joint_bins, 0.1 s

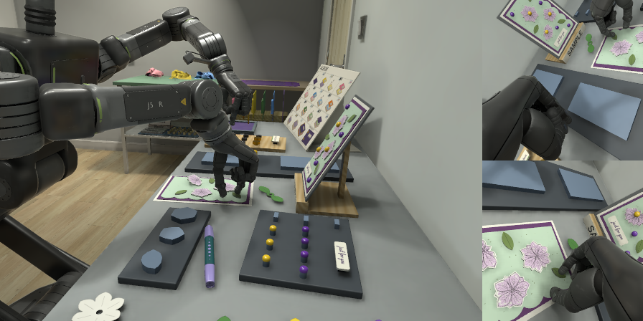R joints 96 46 -90 102 80 -57 14, 541 -133 23, -6 -6 -100, 72 69 -8, 11, tips 15 28 124, 15 65 125, 7 43 74, -10 40 66, -22 39 60. L joints 136 47 -124 116 88 -42 35, 503 138 113, 0 -1 -100, -82 57 -1, 0, tips 21 -44 80, 18 -46 124, 7 -44 75, -10 -40 66, -22 -39 60. Torso joints 180. Base. Camera 644 -815 325, -11 94 -32, 99 13 3

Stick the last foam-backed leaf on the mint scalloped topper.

129 128 129 128 129 126 128 31 128 128 128 128 128 128 128 128 128 128 128 128 128 128 128 128 128 128 128 128 128 128 0 128 128 128 128 128 128 128 128 128 128 128 128 128 128 128 128 128 128 128
